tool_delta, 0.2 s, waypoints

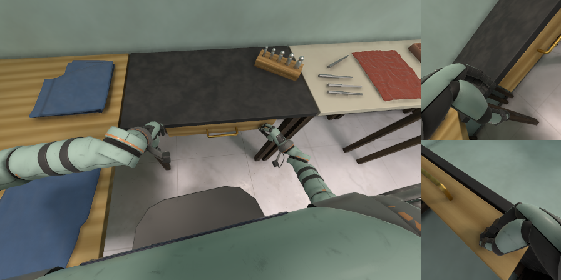R 250 647 368, -52 52 68, -33 -85 40, 0, tips 13 32 104, 18 40 105, 4 34 100. L -150 483 223, 0 100 0, -3 0 -100, 44, tips 13 -11 105, 18 -68 105, 3 -68 105. Base. Camera 1343, 3 90 43, 100 -3 0

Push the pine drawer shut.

R497500504501501501501t499504499i500501500m499508505 L500497501500500500500t500501500i500500500m500500500 B500500500
